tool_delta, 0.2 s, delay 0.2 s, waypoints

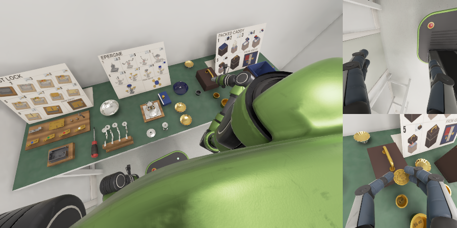R 321 586 559, 14 64 76, 98 -19 -2, 26, tips 0 -21 145, 12 17 145, -12 26 147. L -241 780 -79, -30 93 -19, 92 34 19, 126, tips 0 75 145, 12 -74 147, -12 -74 147. Base. Head -25 64. Camera 1534, 0 90 44, 100 0 0

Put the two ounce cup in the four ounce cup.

R420500513522505482485t500505499i500500500m500489497 L500500500500500500500 B500501500 E501500
